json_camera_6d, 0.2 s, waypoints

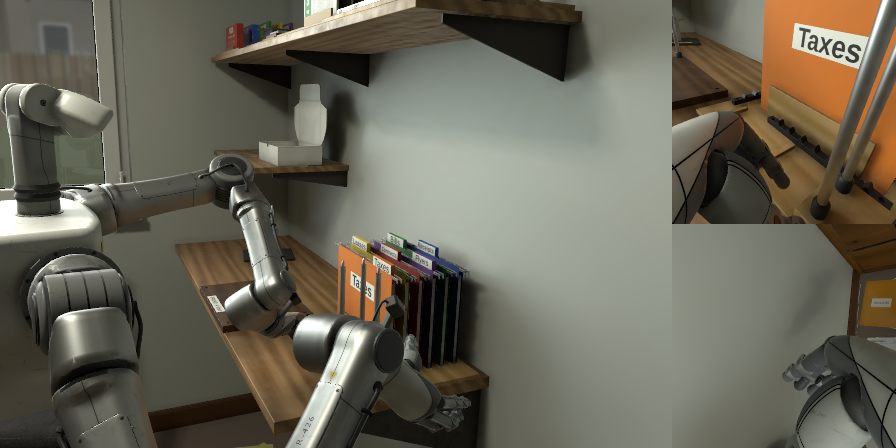R 154 228 858, 45 -1 89, 54 80 -26, 104, tips 9 -10 133, 25 112 135, 7 113 135, -11 113 131. L -32 291 1250, 62 77 15, -4 22 -98, 16, tips 15 -28 135, 16 -74 135, 7 -47 80, -11 -43 71. Base. Camera 619, 2 -98 -22
{"right": {"position": [0.154, 0.228, 0.858], "rotation": [0.713, -0.599, -0.365, 0.540, 0.801, -0.261], "gripper": 0.104, "thumb": [0.009, -0.010, 0.133], "index": [0.025, 0.112, 0.135], "middle": [0.007, 0.113, 0.135], "ring": [-0.011, 0.113, 0.131]}, "left": {"position": [-0.032, 0.291, 1.250], "rotation": [0.781, -0.604, -0.162, -0.036, 0.216, -0.976], "gripper": 0.016, "thumb": [0.015, -0.028, 0.135], "index": [0.016, -0.074, 0.135], "middle": [0.007, -0.047, 0.080], "ring": [-0.011, -0.043, 0.071]}, "base": [0.000, 0.000, 0.000]}

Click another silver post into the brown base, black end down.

{"right": {"position": [0.154, 0.228, 0.858], "rotation": [0.713, -0.599, -0.365, 0.540, 0.800, -0.261], "gripper": 0.104, "thumb": [0.009, -0.010, 0.133], "index": [0.025, 0.112, 0.135], "middle": [0.007, 0.113, 0.135], "ring": [-0.011, 0.113, 0.131]}, "left": {"position": [-0.011, 0.294, 1.250], "rotation": [0.781, -0.603, -0.163, -0.037, 0.216, -0.976], "gripper": 0.015, "thumb": [0.015, -0.029, 0.135], "index": [0.016, -0.074, 0.135], "middle": [0.006, -0.047, 0.080], "ring": [-0.011, -0.043, 0.070]}, "base": [0.000, 0.000, 0.000]}
